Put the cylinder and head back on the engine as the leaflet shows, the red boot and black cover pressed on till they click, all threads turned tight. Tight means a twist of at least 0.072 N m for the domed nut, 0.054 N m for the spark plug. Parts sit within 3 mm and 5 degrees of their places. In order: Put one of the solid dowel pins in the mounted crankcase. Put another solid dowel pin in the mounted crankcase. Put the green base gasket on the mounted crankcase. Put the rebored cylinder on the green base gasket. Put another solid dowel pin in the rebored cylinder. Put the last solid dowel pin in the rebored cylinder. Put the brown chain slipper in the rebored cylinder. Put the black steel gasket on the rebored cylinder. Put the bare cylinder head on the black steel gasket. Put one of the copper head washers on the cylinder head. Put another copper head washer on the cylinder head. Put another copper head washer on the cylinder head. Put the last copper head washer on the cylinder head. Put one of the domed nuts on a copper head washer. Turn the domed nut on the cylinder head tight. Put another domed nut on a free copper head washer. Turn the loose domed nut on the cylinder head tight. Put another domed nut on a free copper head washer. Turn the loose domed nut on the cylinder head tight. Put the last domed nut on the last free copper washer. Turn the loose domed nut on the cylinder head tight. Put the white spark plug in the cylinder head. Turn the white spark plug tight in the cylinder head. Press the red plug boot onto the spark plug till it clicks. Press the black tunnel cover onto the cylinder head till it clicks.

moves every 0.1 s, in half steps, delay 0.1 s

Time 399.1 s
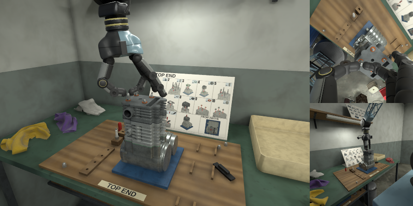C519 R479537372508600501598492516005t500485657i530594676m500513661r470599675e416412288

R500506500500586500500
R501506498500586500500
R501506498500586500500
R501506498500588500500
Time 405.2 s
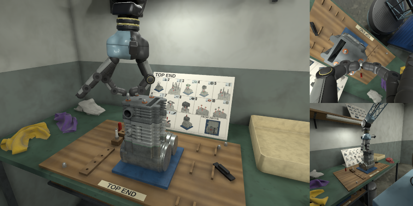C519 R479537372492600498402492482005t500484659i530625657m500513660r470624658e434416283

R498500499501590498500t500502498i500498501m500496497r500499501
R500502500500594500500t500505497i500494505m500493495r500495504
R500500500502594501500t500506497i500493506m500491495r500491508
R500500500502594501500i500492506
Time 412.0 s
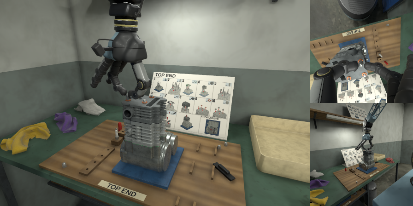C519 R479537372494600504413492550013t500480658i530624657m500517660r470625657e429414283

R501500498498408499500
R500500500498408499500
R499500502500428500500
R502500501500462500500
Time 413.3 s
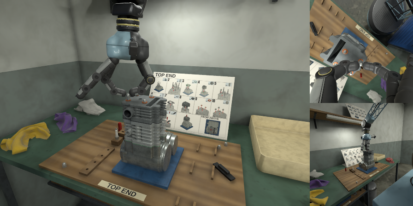C519 R479537372493600498403492478006t500483658i530624657m500513660r470625657e434416283

R498500499500570500500t500501499m500498499
R500502500500590500500t500504498i500496503m500496497r500497502
R502502501500594500500t500507497i500493506m500493495r500493506
R502500501502594501500i500492506m500491495r500493506
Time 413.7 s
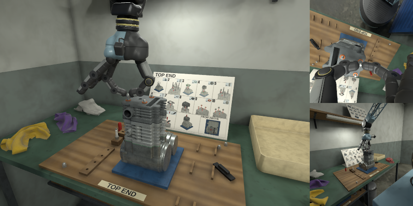C519 R478537372492600502404492528006t500483658i530622659m500512660r470623659e429415284

R500500500502592501500i500492506r500492506
R500500500500592500500i500492506r500492506
R500502500500590500500i500492505m500490494r500492506
R500500500500586500500i500492505r500492505
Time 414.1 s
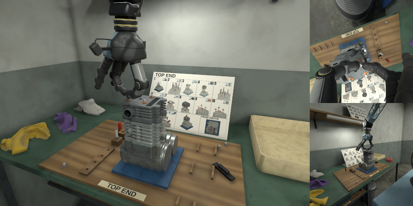C519 R478537372495600506441492581005t500483658i530613666m500512660r470613666e423413284

R500500500500584500500i500492505r500492505
R501502498500584500500i500492505r500493504
R501502498500582500500i500492505r500493504
R501500498502582501500i500491504r500494503
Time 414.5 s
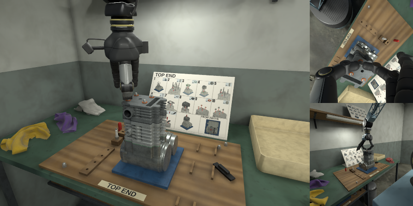C519 R479537372500600508498492600005t500484658i530603672m500513660r470604672e419412285

R501500498502582501500
R501502498500582500500i500495502r500496502e496500500
R501502498500580500500r500496502
R502502496500580500500
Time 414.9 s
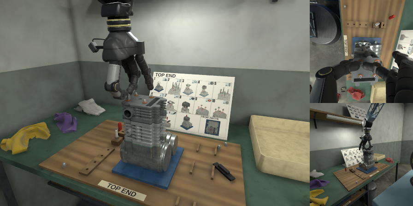C519 R479537373504600507553492585005t500484658i530595676m500513660r470599675e418412285

R500502496500580500500
R500502496499582502500
R500502496499582502500
R499502497500580500500
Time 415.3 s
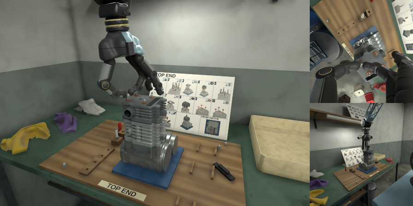C519 R479537372507600503590492542005t500484658i530594676m500513660r470596676e417412287

R497502496500580500500
R497502496500582500500
R497502496500584500500
R497502496500586500500
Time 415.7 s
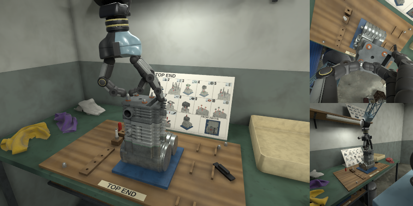C519 R479537372508600499599492485005t500484658i530594676m500513660r470596676e417413289

R496502498499586502500
R496502498499586502500
R498502499500586500500
R496502498500590500500
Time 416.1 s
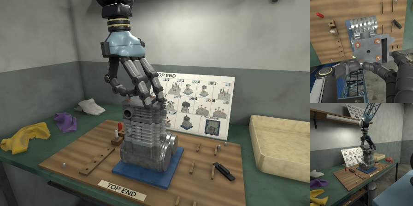C519 R479537372506600495572492431005t500484658i530594676m500513660r470596676e417413292

R496502498500592500500
R498502499499592502500e510504510
R498502499499592502500
R498502499499594502500
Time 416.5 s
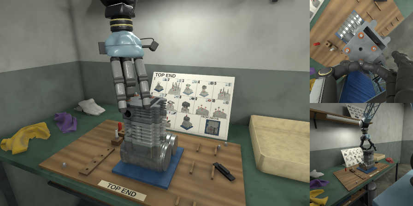C519 R479537372501600492516492402005t500484658i530594676m500512660r470596676e419414295

R498502499500592500500t500505497m500490495r500499500
R498502499500568500500t500502499m500496498
R498502499500534500500t500501500m500501500r500501500
R498502499500506500500t500499500r500501500
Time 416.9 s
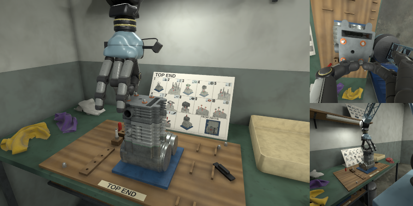C519 R479537372497600493462492408005t500483658i530594676m500512660r470595676e418414296

R498502499500490500500m500502500
R500502500500464500500t500498500
R500500500500432500500t500497500m500503501
R500500500500412500500i500504498m500504500r500503498
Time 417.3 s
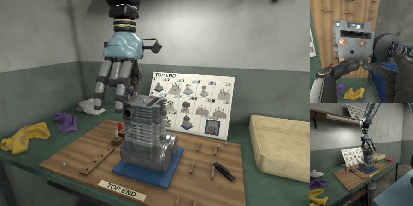C519 R479537372498600493476492403008t500482658i530594676m500514660r470596676e418414296

R498498499500408500500t500499500i500515492r500515491
R500500500498408499500i500517491r500517490
R500500500500408500500i500521487r500516490
R500500500500408500500i500517488r500514490
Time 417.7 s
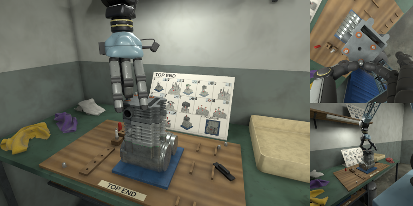C519 R479537372503600492540492409013t500480658i530609669m500517660r470610668e418414294

R500498500500410500500i500512491r500511491e499496481
R500500500501412498500i500507495r500508493
R500500500500414500500
R498500499500416500500i500501499
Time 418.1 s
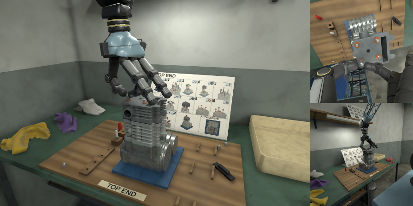C519 R479538372507600496587492451013t500480658i530624657m500517660r470623658e417413290

R500498500500416500500r500501499
R501500498500416500500
R500500500500418500500i500502498
R500500500500420500500r500501500
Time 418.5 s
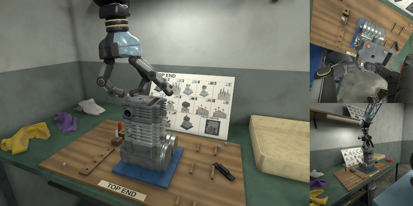C519 R479537372508600500599492508013t500480658i530623659m500517660r470624657e417412288

R500498500500420500500
R501500498500420500500i500503497
R500500500500420500500
R501500498500420500500
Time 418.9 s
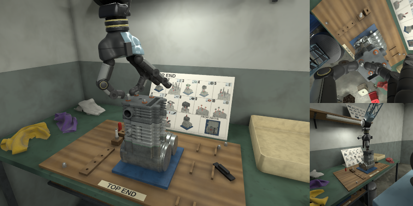C519 R479537372506600504579493561013t500480658i530622659m500517660r470625657e417412286

R500500500500420500500
R500500500500420500500e515500490
R500500500500420500500
R501500498500420500500
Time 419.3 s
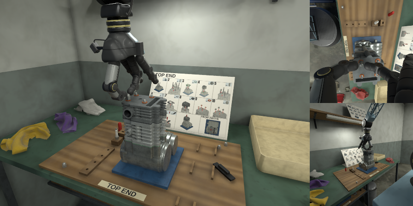C519 R479537372503600507533492594013t500480658i530622659m500517660r470625657e419412284

R500500500500420500500
R500500500500418500500
R501500498500416500500
R502500501500416500500
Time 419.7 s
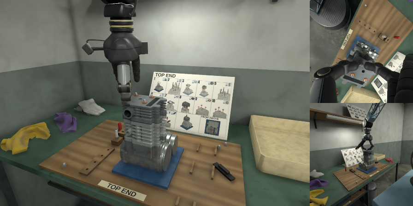C519 R478537372498600507476492597013t500480658i530622659m500517660r470625657e422413284

R502500501500414500500
R500500500500412500500
R501500498500410500500
R500500500500408500500
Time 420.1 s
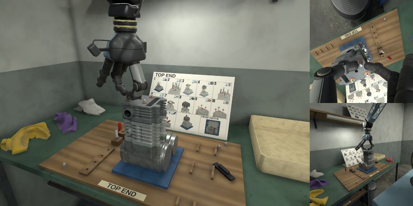C519 R478537372494600505424492565013t500480658i530622659m500517660r470625657e427414284

R500500500500408500500e535510494
R500500500498408499500
R500500500498408499500
R499500502500424500500
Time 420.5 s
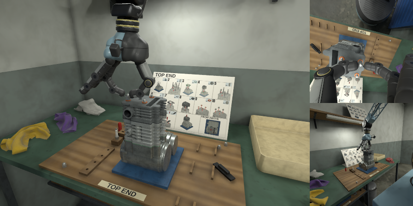C519 R479537372492600500400492505013t500480658i530622659m500517660r470625657e433416283

R500500500500458500500
hold
hold
hold
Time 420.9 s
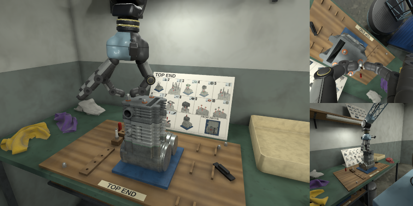C519 R478537372492600498403492478013t500480658i530622659m500517660r470625657e435416282

hold
R502500501t500502500i500502498m500499500
R504498502502500501500t500505500m500495500
hold
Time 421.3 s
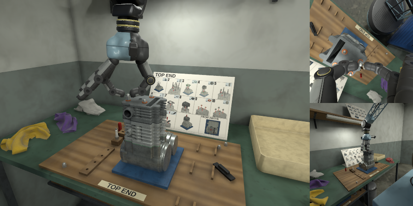C519 R479537372492600498403492478011t500482658i530622660m500516660r470625657e435416282

R500498500500506500500t500505500i500503497m500495500
R498500499500538500500t500501500m500495500
R498502499500572500500t500500499m500498499
R498502499500590500500t500502497i500501499m500495497r500497502
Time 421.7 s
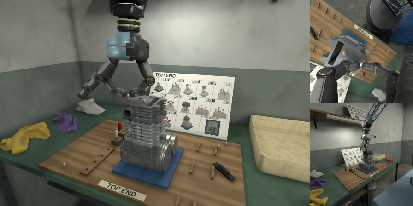C519 R479537372492600501400492503005t500484659i530621660m500512660r470625657e432416283

R500502500500592500500t500506496i500497502m500493495r500493506
R500500500500594500500i500494505m500492495r500493506
R500500500500594500500t500507496i500493505m500491495r500492506
R500500500501592503500i500495503r500492506
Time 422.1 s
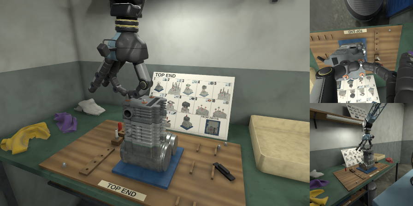C519 R479537372494600505424492564005t500484658i530613666m500512660r470617663e426414284

R501500498502588501500i500496503r500492506
R501500498500586500500i500493504r500492505
R501500498500586500500i500493504r500492505
R500500500499584502500i500496502r500492505
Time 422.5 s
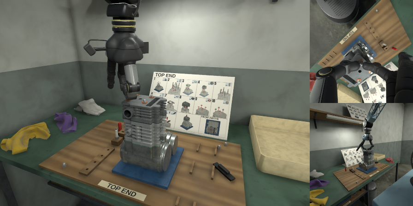C519 R479537372498600508476492597005t500484658i530605672m500513660r470607670e422413284

R500500500500582500500i500495503r500492505
R500500500500580500500i500494503r500493504
R501500498500580500500
R501500498502582501500
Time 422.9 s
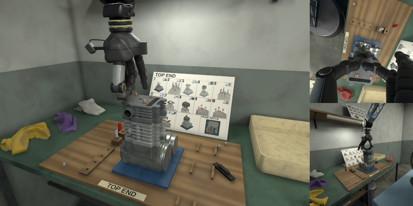C519 R479537372502600507533492594005t500484658i530599675m500513660r470599675e418412285

R501500498502582501500i500497501
R500500500500582500500
R500500500499580502500t500506497i500497501m500490495r500499500
R500500500500580500500
